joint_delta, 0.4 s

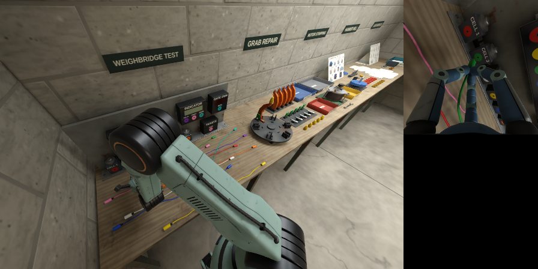R joints -33 44 123 22 -57 54, 535 278 932, 87 23 -43, 42 -79 44, 3, tips 0 -11 146, 6 4 145, -8 7 146. Torso joints 310. Base. Camera 40 167 1567, 62 -38 -69, -52 -85 0

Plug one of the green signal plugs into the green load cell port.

R449554407720508444497t500503499i498499499m505495497
